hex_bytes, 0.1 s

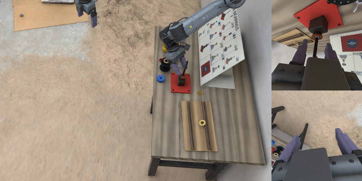R -197 1056 1097, 0 100 0, -72 0 70, 94. L 298 1223 919, 43 79 -43, 70 0 71, 47. Base. Camera 2153, 4 84 54, 100 -5 0

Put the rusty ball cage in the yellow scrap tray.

8008008008008008000007F98058728097F2818801800800800
